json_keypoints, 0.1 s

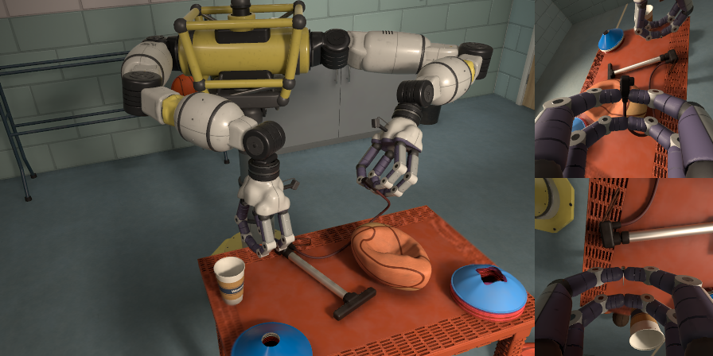R 802 106 799, 4 -5 -100, 81 59 0, 0, tips 30 -13 210, 29 13 210, -29 10 210, -29 -10 210. L 693 443 913, 64 -37 -67, -74 -55 -40, 10, tips 30 19 211, 29 -16 210, -29 -1 207, -29 17 208. Camera 1855 217 1639, -86 -7 -50, -6 100 -4
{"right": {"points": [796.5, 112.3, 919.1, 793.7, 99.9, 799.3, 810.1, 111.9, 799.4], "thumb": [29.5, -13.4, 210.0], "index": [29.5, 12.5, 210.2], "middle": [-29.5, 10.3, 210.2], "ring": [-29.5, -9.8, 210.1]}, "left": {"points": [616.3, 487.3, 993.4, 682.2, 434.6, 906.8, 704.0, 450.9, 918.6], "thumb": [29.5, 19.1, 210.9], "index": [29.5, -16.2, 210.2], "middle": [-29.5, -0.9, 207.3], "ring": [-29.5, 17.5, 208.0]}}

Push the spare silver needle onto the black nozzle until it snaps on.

{"right": {"points": [795.5, 115.5, 925.7, 790.5, 104.0, 805.9, 806.9, 115.4, 805.8], "thumb": [29.5, -6.6, 206.0], "index": [29.5, 0.0, 203.2], "middle": [-29.5, -2.2, 203.2], "ring": [-29.5, 2.7, 203.1]}, "left": {"points": [616.3, 487.1, 993.7, 685.8, 437.0, 909.1, 700.5, 448.0, 917.1], "thumb": [29.6, -3.0, 197.9], "index": [32.5, 16.8, 186.3], "middle": [-29.5, 25.1, 187.6], "ring": [-29.5, -11.0, 190.3]}}
